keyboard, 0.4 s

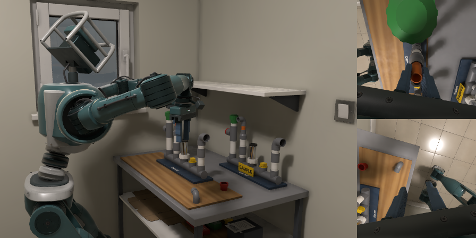R 18 277 1222, 0 100 0, -55 0 -84, 39. L -6 311 1761, -1 100 0, 97 1 25, 20. Base. Camera 568, 0 17 99, 100 -1 0

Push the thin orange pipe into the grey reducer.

L> r1 z12
